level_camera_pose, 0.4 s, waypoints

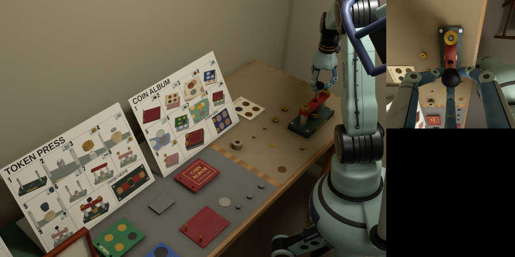R 465 955 1375, 0 100 0, 30 0 -96, 30, tips 0 -22 146, 20 11 146, -20 12 145. Base. Camera 1132, 0 65 76, 100 0 0
R616739594500600500530500404030t500500500i500500500m500500500 B500500500

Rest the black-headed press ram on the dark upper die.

R616740594500600500530500405015t500514494i482490491m517491492
